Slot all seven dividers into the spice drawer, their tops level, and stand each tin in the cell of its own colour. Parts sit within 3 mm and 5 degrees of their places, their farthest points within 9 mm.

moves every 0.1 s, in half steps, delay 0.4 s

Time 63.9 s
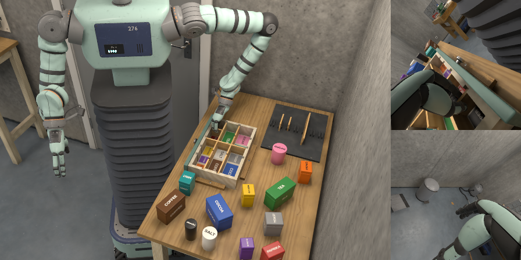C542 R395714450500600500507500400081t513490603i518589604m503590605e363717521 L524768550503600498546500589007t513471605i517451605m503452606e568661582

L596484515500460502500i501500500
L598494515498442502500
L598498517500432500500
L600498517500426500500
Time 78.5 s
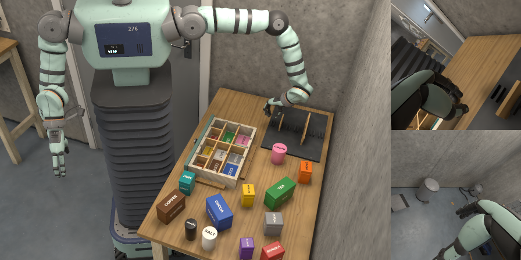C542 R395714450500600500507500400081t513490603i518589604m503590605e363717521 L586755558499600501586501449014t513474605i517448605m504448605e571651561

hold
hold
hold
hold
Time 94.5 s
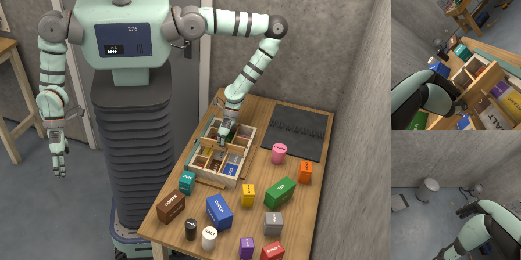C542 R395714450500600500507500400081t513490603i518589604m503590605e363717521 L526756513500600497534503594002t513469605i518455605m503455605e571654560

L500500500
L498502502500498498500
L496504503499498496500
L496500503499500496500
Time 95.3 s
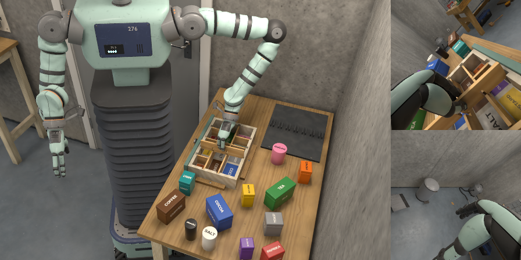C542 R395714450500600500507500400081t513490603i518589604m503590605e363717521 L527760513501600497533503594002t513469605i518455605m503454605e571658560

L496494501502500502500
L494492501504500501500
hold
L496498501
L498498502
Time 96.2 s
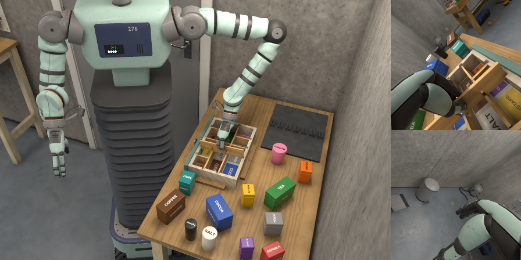C542 R395714450500600500507500400081t513490603i518589604m503590605e363717521 L526760513501600498534501594002t513469605i518455605m503454605e571657559

L502498502501500504500
L500498502
hold
hold
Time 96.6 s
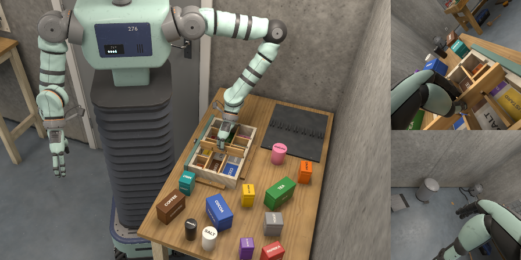C542 R395714450500600500507500400081t513490603i518589604m503590605e363717521 L526760513500600499534500594002t513469605i518455605m503454605e571657559

L498498500
L498500502
L498508502500500498500
L498518502
L498520502
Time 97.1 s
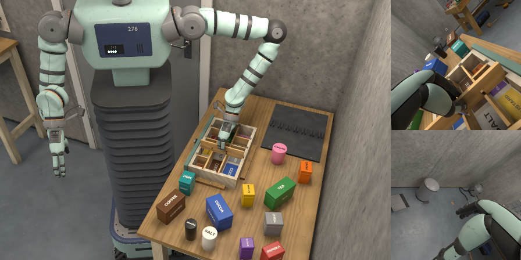C542 R395714450500600500507500400081t513490603i518589604m503590605e363717521 L526761513498600500534501594002t514469605i518455605m503454605e571657559

L498516500
L498508500
L498500502
hold
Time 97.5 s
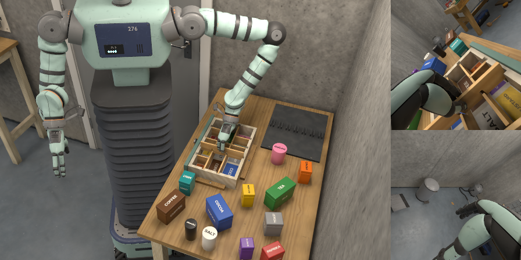C542 R395714450500600500507500400081t513490603i518589604m503590605e363717521 L526764513499600500534501594002t514469605i518455605m503454605e570660559

hold
L498506500
L498516500
L498520502502500500500
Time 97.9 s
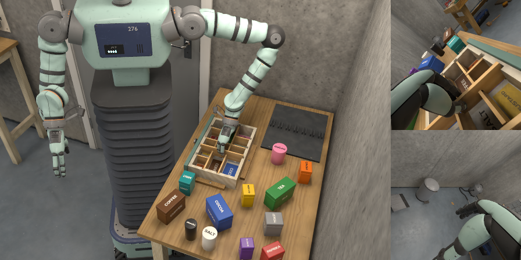C542 R395714450500600500507500400081t513490603i518589604m503590605e363717521 L526766513499600500534501594002t514469605i518455606m503454605e570662559

L498516502
L498508502
hold
hold
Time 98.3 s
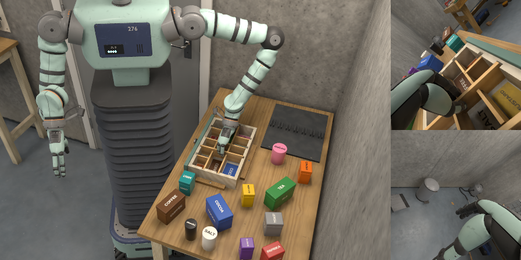C542 R395714450500600500507500400081t513490603i518589604m503590605e363717521 L526768513499600500534501594002t514469605i518455606m503454605e570664559

Lt501495498i499503499m500502499
L498496500t501500500i500501500m500501500
Lt500501500i500499500m500499500
L500492502t500501500i500498500m500498500
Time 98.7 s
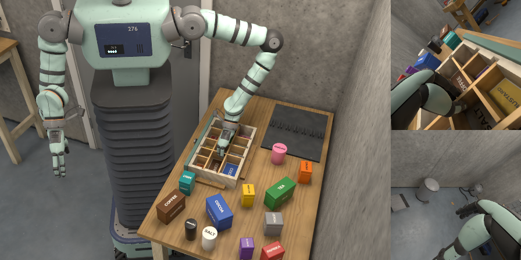C542 R395714450500600500507500400081t513490603i518589604m503590605e363717521 L526771513499600501534500594002t513469605i518455605m503454605e569667558

L498476502t500502500i500497500m500497500
L498454502t500503500i500497500m500497500
L498430500t500504500i500496500m500496500
L498414500t500502500i500496500
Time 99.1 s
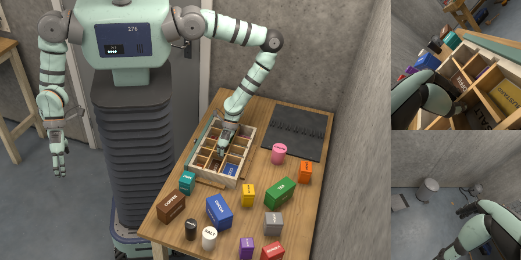C542 R395714450500600500507500400081t513490603i518589604m503590605e363717521 L526771513499600501534500594004t513471605i518454606m503454605e569666558

L496410503
L496412503
L498424500
L498440500
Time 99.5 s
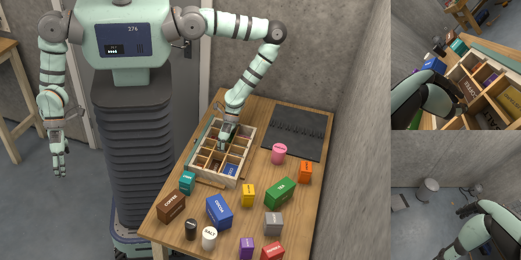C542 R395714450500600500507500400081t513490603i518589604m503590605e363717521 L527762513499600501534500594010t513473605i518451606m503450605e571658558

L498466500
hold
hold
hold
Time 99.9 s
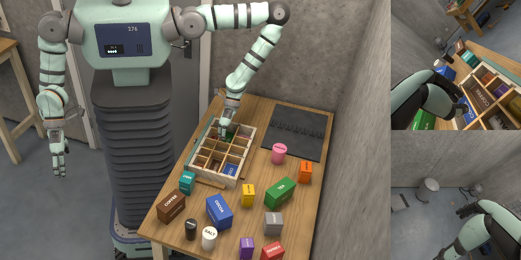C542 R395714450500600500507500400081t513490603i518589604m503590605e363717521 L527743514500600501534500594013t513474605i518448606m503448605e571640560

L494496501500500502500
L477494496497504509500
L451490483495512519500
L421484474492522530500
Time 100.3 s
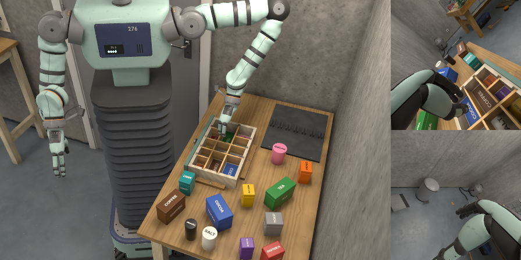C542 R395714450500600500507500400081t513490603i518589604m503590605e363717521 L526740513499600501534500594014t513474605i518448606m503448605e570636561

L392474472492530540500
L373464477495538545500
L364456485499546547500
L368452496503552542500e495580470
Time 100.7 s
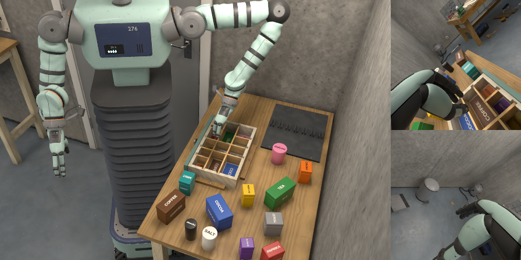C542 R395714450500600500507500400081t513490603i518589604m503590605e363717521 L519738511489599499539506592014t513474605i518448606m503448605e570638560

L382456506505556530500e490592475
L402466509506554513500e482598473
L429480499505546495500e473602472
L458492476501530480500e461602472
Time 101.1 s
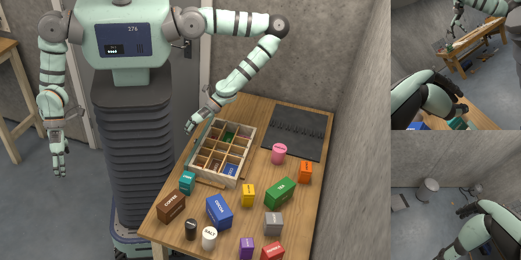C542 R395714450500600500507500400081t513490603i518589604m503590605e363717521 L490731507457590506561524576014t513474605i518448606m503448605e571651555

L484500448497508466500e456596475
L506502422495484456500e447590474
L525498401491460453500e444584476
L543488390489440457500e440574479
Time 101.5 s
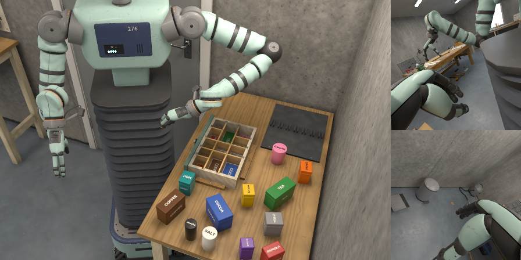C542 R395714450500600500507500400081t513490603i518589604m503590605e363717521 L471725508459587526583525549014t513474605i518448606m503448605e567671548

L560478391488426463500e439566483
L570470406487420472500e439558487
L575470425489418480500e444550491
L574472444490424485500e450540492
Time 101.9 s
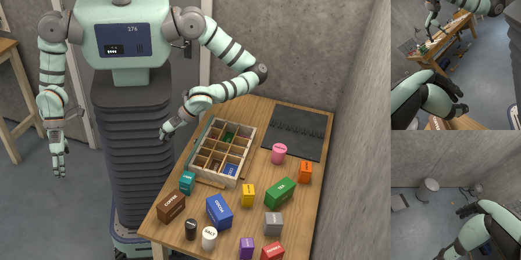C542 R395714450500600500507500400081t513490603i518589604m503590605e363717521 L475725488484597517577501564014t513474605i518448606m503448605e556692543

L567474461492436489500e458530492
L553480477493452491500e467522495
L533488489495468495500e479514497
L514494498497484496500e489506498
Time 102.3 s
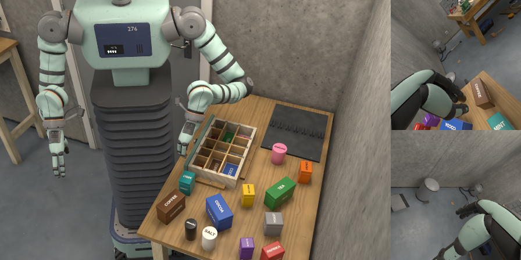C542 R395714450500600500507500400081t513490603i518589604m503590605e363717521 L489721469495600506533496594014t513474605i518448606m503448605e543705540

hold
hold
hold
L498496502
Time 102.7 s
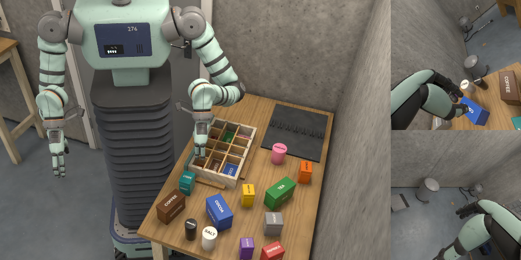C542 R395714450500600500507500400081t513490603i518589604m503590605e363717521 L502717462499600500493499600014t513474605i518448606m503448605e536710539

B500500501
B500499505
B500499512
B500498518
B501497524
